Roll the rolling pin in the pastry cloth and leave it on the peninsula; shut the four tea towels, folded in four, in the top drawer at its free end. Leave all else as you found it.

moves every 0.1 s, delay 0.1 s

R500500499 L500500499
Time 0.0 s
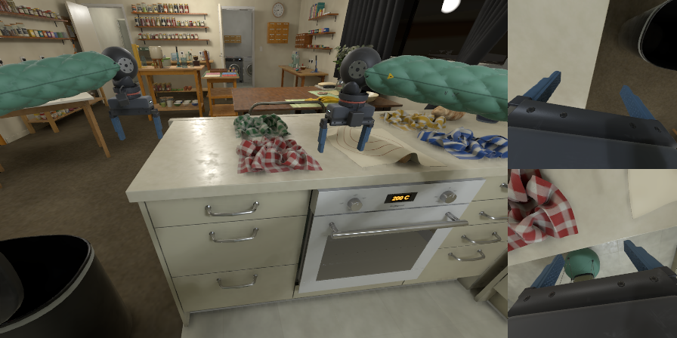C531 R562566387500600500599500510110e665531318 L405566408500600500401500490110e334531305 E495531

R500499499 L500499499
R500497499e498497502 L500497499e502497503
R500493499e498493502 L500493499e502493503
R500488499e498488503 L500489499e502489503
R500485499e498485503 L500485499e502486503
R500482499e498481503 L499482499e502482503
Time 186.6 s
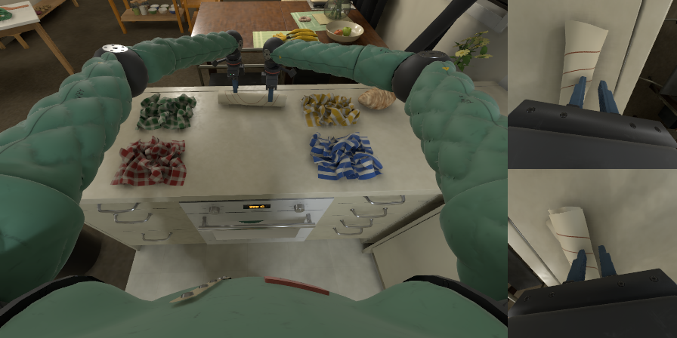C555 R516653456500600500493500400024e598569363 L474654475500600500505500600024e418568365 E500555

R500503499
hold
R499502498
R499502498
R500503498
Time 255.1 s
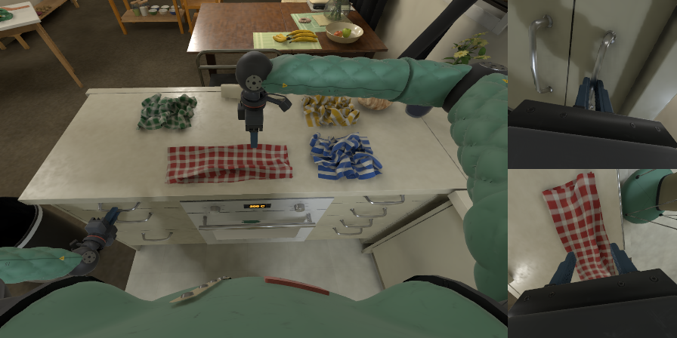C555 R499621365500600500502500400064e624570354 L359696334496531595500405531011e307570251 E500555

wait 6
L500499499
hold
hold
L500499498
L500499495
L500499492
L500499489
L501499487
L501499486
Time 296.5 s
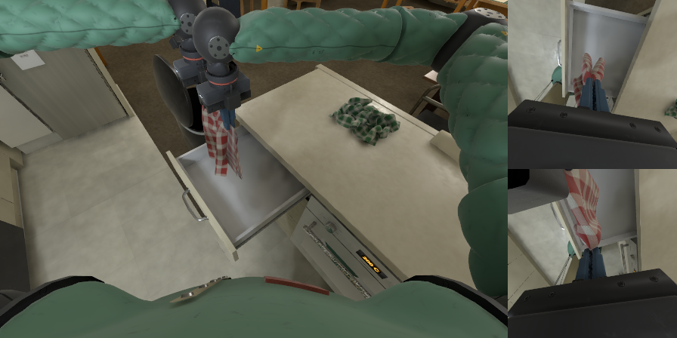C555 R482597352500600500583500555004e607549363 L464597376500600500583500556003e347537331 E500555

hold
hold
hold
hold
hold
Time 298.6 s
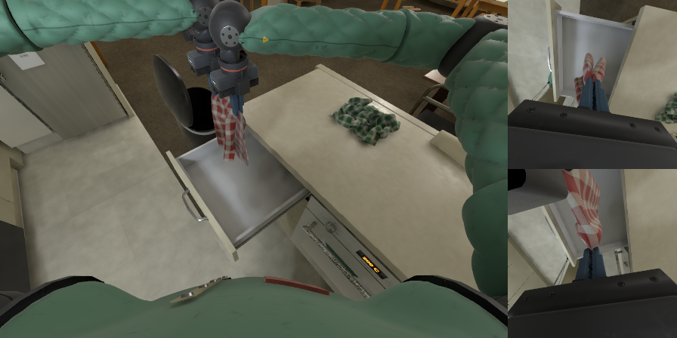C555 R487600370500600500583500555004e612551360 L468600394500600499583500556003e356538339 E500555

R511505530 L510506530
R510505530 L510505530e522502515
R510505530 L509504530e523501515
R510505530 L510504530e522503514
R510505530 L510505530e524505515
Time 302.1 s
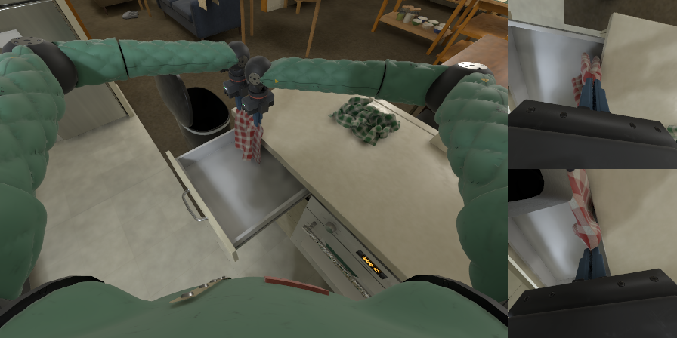C555 R502643403500600500582500557004e617572356 L483643427500600500583500556003e383560356 E500555

hold
hold
R494507494 L493507494
R488513489 L487514490
R484517487 L484518488
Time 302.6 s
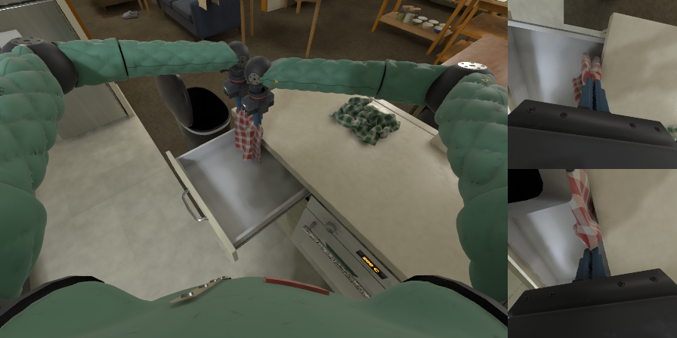C555 R501644402500600500582500557004e616572356 L482644427500600500583500556003e381561355 E500555

R484516488 L485516487
R485517488 L485516487
R485517487 L485517488e490506494
R485517487 L486517488
R485517487 L485517488
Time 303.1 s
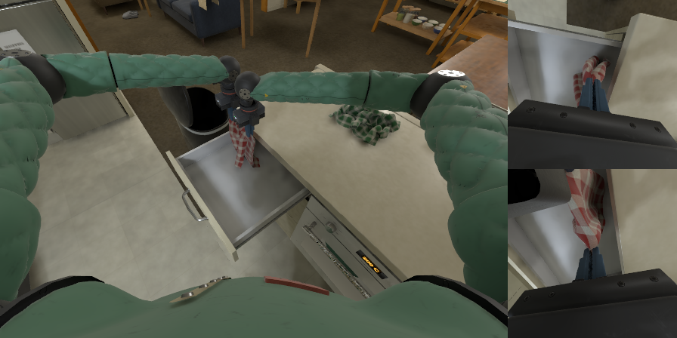C555 R492653396500600500582500557004e609579358 L474653420500600500583500556003e373565350 E500555

R485517488 L485517487
R485517488 L485517487
R485517488 L484517488
R486517488 L485517488
R486516488 L486517487
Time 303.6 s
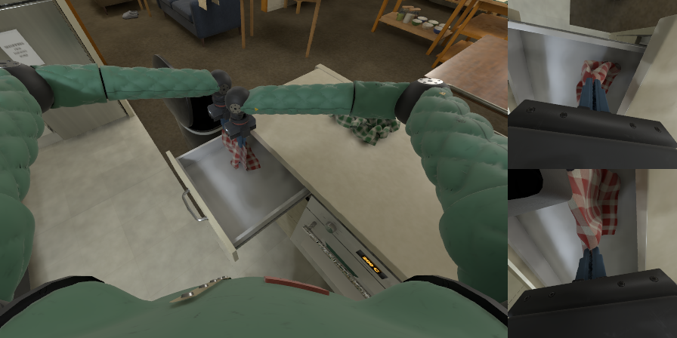C555 R485661390500600500582500557004e604583359 L466661415500600500583500556003e367568346 E500555

R486517488 L486517487
R486517488 L486516488e491505493
R485517487 L485516488e493506494
R485516488 L485516488e492506493
R486517488 L486517488
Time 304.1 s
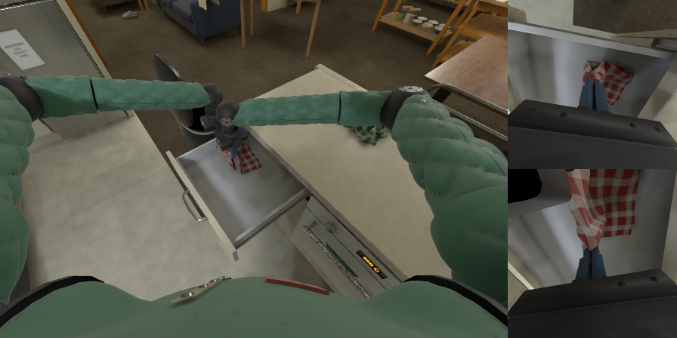C555 R477670384500600500582500557004e597589359 L458670409500600500583500556003e361571341 E500555

R486517487 L486517488
R486517487 L486517487
R486516488 L486517487
R486517488 L486517488
R486517488 L486517488
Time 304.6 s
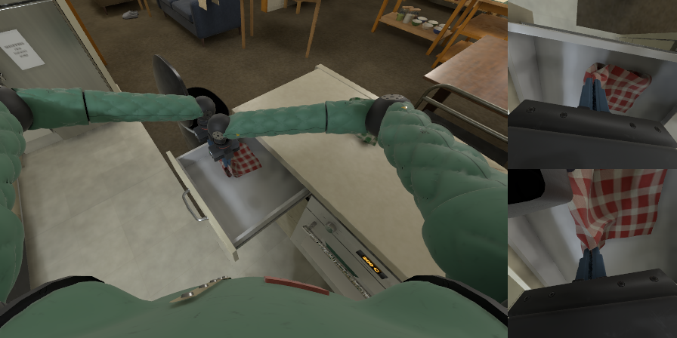C555 R469679378500600500582500557004e590595359 L451679403500600500583500556003e356575336 E500555

R485517488 L485517488
R485516488 L485517488
R487516488 L486516488
R492510492 L492510492
hold
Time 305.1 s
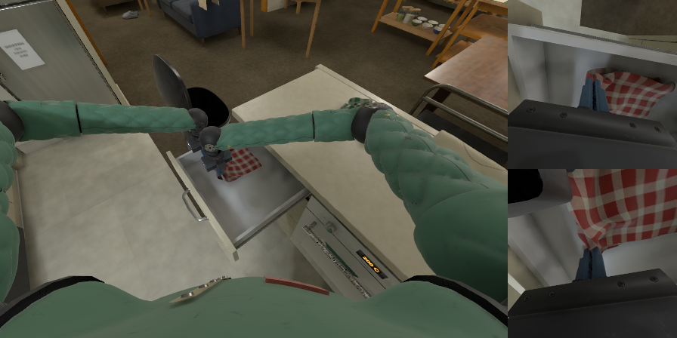C555 R461688372500600500582500557004e582601358 L443688397500600500583500556003e351578331 E500555

hold
hold
hold
hold
hold
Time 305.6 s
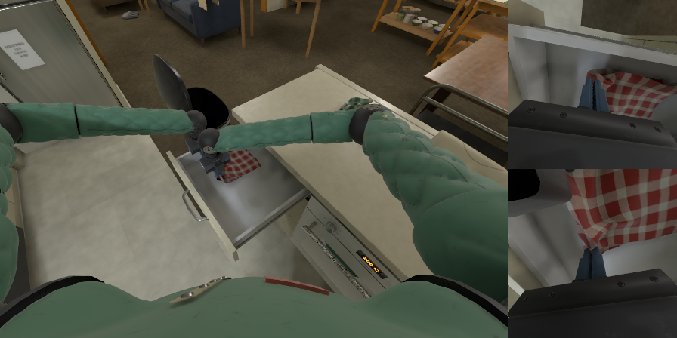C555 R461689372500600500582500557004e582602358 L442689396500600500583500556003e350578331 E500555

R502501499
hold
hold
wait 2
R500500499
R499502498 L499502498
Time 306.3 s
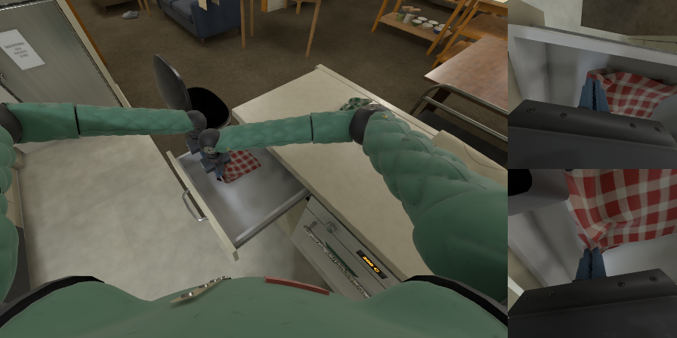C555 R461689372500600500582500557004e582602358 L442689396500600500583500556003e350578331 E500555

R498503497 L498503497e502499502
R498505496 L498504496
R497504496 L498504496
R497505496 L497505496
R497504496 L497504497
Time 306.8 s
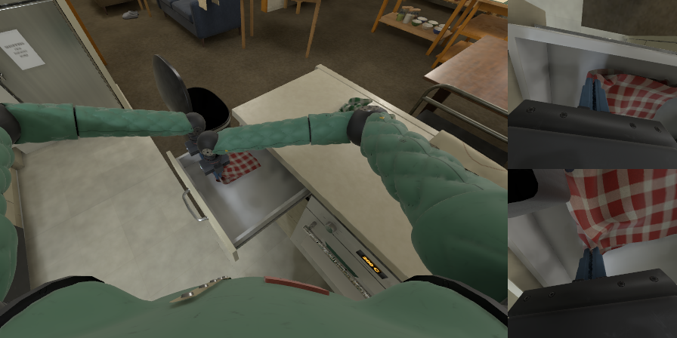C555 R459690371500600500582500557004e580603358 L441691395500600500583500556003e350578330 E500555

R498505496 L498504497
R498504497 L498505496
R498504497 L498505496
R497504496 L498504496
R497505496 L498504497
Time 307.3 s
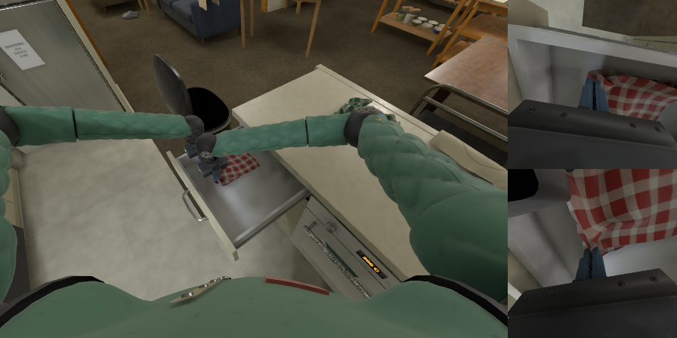C555 R458693369500600500582500557004e579604358 L439693394500600500583500556003e349579329 E500555

R498505497 L498505497
R499505498 L498505497
R499505498 L499505498
R499506498 L499506498
R499506498 L499506498
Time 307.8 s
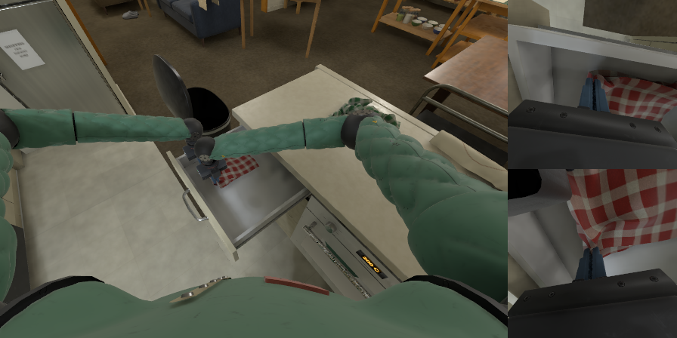C555 R457695368500600500582500557004e577606357 L438695393500600500583500556003e348580328 E500555

R499505498 L499505498
R499505498 L499505498
R499506497 L499505497
R499506497 L499505497
L500503498
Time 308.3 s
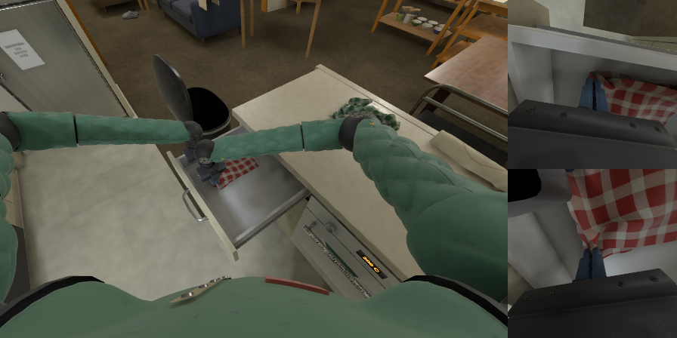C555 R456698368500600500582500557004e576607357 L437698392500600500583500556003e348582328 E500555

hold
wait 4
L502500499
hold
hold
R501500499500500500510 L501501499500499501510
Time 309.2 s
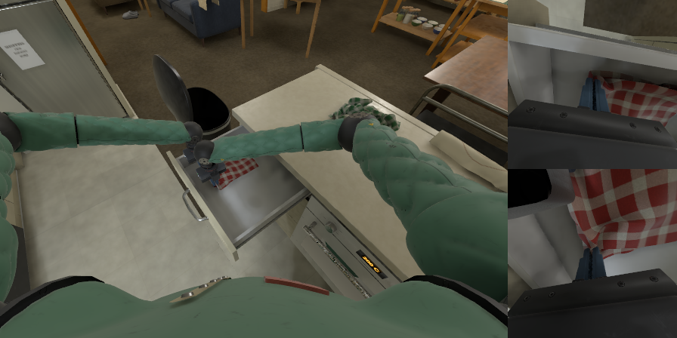C555 R456699368500600500582500557004e575608356 L437699392500600500583500556003e348582328 E500555

R501500499500501500506 L500501499500499500506
R501500499500501500513 L500501499500500500514
R500501499
R500501499501500501516 L500500499500500500518
hold
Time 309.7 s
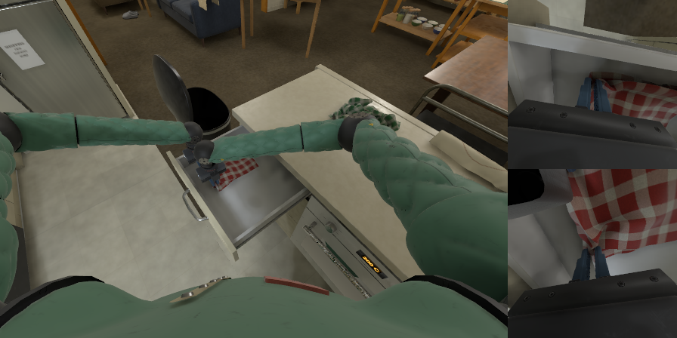C555 R456699368500600500583500556017e575608356 L437699392500600500582500557009e348582328 E500555

R501498499500500500503 L500498499
R501486500 L501486500
R502473500 L501473500500500501505
R502466500 L502466500e496482502
R503465500500500500507 L503465501500500500505
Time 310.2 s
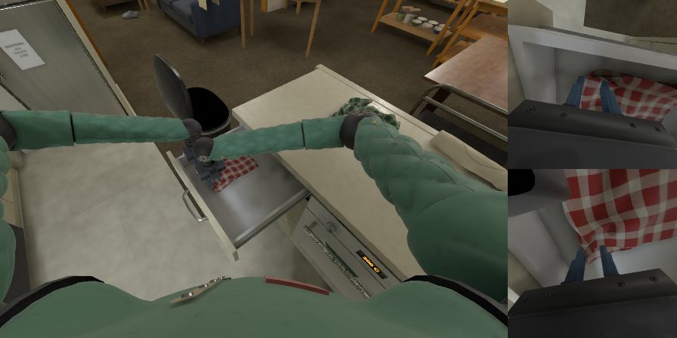C555 R456693368500600500583500556028e577605357 L437693392500600500582500557030e347580327 E500555

R508464501500500500500 L507463504
R513463503500500500505 L510463507499500500505
R516461505e518482504 L513461509
R517461505500500500505 L513461510500500500505e507484510
R517463504 L513462509e506483509
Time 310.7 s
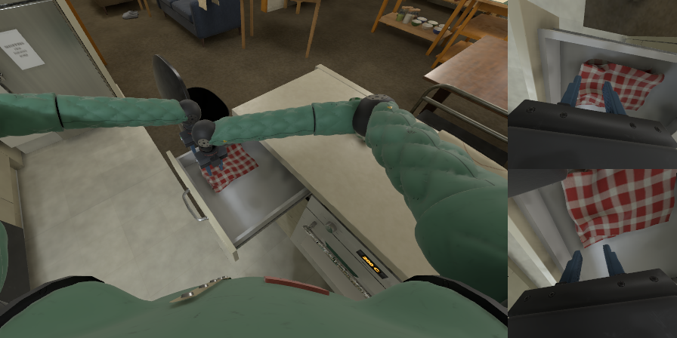C555 R460674369500600500583500556040e583595361 L440674395500600499582501557040e346571328 E500555

R515462504500500500505 L512462509500500500505e507485509
R516462504 L513462509e508484510
R517461503 L513462510
R520464500 L513464509
R522468497 L513467508
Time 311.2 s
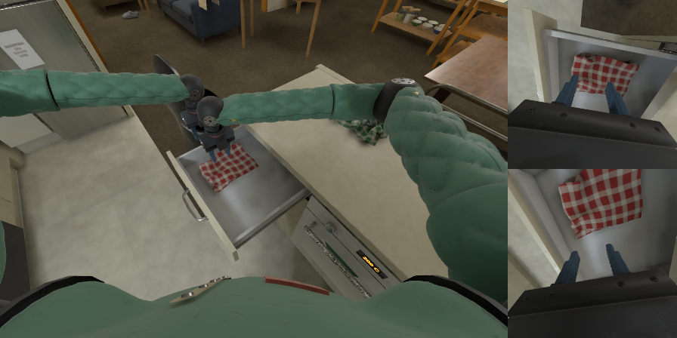C555 R469652372500600501583500556050e595582362 L447652401500600500582500557050e348560333 E500555

R523468496 L514467508
R523469495 L514469508
R523469495 L514469508e512486511
R522471495 L513471508
R514482497 L509482505
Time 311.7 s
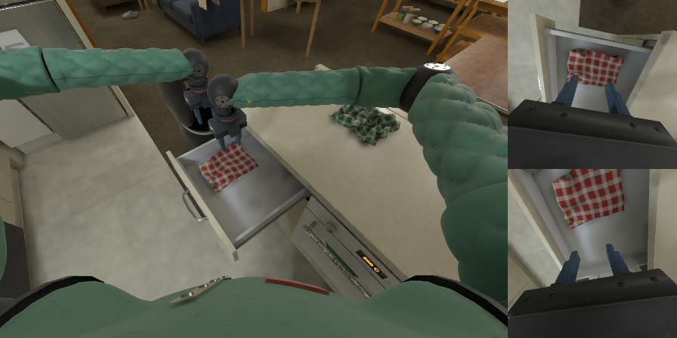C555 R479636370500600501583500556050e605574361 L453637405500600500582500557050e351555336 E500555

L503494501
hold
hold
hold
B500500494
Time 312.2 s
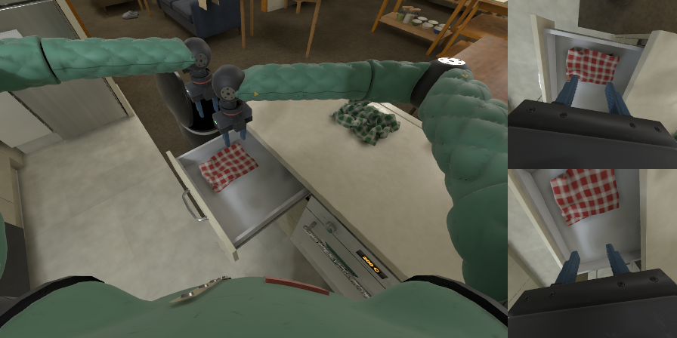C555 R483632370500600500583500556050e608571360 L455632407500600499582500557050e353552337 E500555

B500500482
B500500467
B500500455
B500500445
B500500434
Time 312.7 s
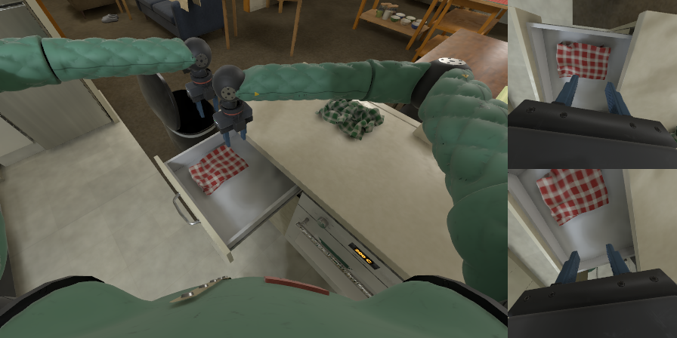C555 R483632370500600500583500556050e608572360 L455632407500600499582500557050e353552338 E500555

R501500498 B500500427
B500500423
B500500421
B500500423
B500500426
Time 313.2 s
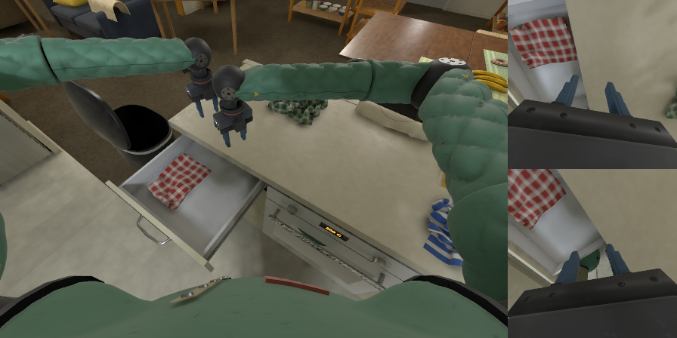C555 R483632370500600500583500556050e608571360 L455632407500600499582500557050e353552337 E500555

B500500433
B500500442
B500500452
B500500466
B500500479
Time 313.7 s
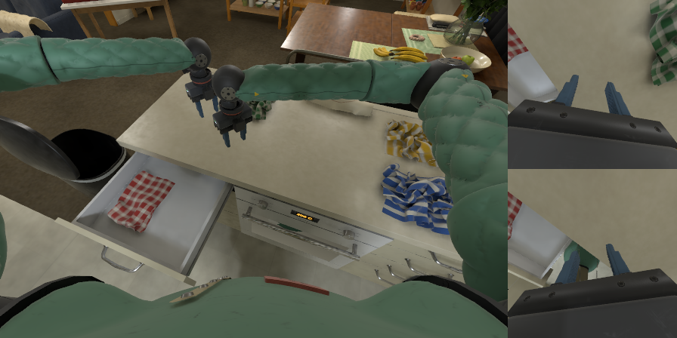C555 R482632370500600500583500556050e607572360 L455632407500600499582501557050e352552337 E500555

hold
hold
hold
hold
hold
